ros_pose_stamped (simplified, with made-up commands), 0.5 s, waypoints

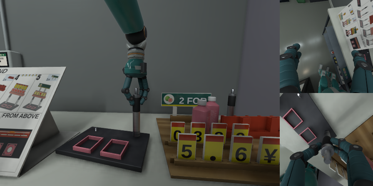R 423 -302 159, 1 0 -100, -3 -100 0, 19, tips 0 -18 145, 12 18 146, -12 18 147. L 391 323 375, 50 1 -86, 30 -94 17, 126, tips 0 75 145, 12 -74 147, -12 -74 147. Base. Head -46 6. Camera 172 -66 225, 69 -71 -11, -72 -70 0
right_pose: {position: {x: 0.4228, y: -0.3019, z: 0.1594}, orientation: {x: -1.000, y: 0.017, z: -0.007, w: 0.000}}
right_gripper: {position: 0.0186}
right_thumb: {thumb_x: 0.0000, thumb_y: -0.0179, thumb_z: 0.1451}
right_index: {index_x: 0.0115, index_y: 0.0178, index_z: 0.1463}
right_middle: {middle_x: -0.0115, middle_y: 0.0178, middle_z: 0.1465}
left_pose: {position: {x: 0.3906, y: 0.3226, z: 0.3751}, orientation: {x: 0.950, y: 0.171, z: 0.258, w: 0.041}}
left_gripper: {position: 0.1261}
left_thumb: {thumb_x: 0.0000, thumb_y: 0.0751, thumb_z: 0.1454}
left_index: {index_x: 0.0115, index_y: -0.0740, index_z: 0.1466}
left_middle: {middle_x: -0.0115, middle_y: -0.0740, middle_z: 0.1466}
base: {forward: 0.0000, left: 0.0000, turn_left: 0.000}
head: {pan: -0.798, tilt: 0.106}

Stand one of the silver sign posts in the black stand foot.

right_pose: {position: {x: 0.4239, y: -0.3019, z: 0.1602}, orientation: {x: -0.859, y: 0.512, z: 0.000, w: 0.003}}
right_gripper: {position: 0.0039}
right_thumb: {thumb_x: 0.0000, thumb_y: -0.0019, thumb_z: 0.1381}
right_index: {index_x: 0.0115, index_y: 0.0058, index_z: 0.1423}
right_middle: {middle_x: -0.0115, middle_y: 0.0038, middle_z: 0.1406}
left_pose: {position: {x: 0.3903, y: 0.3229, z: 0.3750}, orientation: {x: 0.950, y: 0.171, z: 0.258, w: 0.041}}
base: {forward: -0.0001, left: 0.0000, turn_left: 0.000}
head: {pan: -0.796, tilt: 0.106}
